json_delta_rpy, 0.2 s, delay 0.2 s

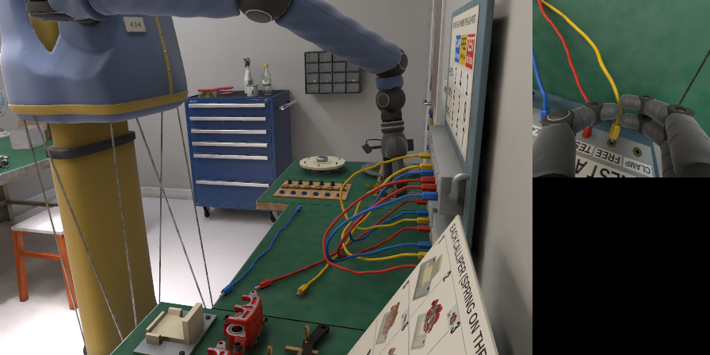R 873 98 90, 13 -12 -98, -32 93 -15, 0, tips 0 -13 159, 15 7 160, -15 9 160. Base. Camera 1048 -1068 499, -42 86 -29, 90 43 -5

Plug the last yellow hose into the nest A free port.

{"arm": {"position": {"x": 3.2, "y": 0.6, "z": 0.4}}}
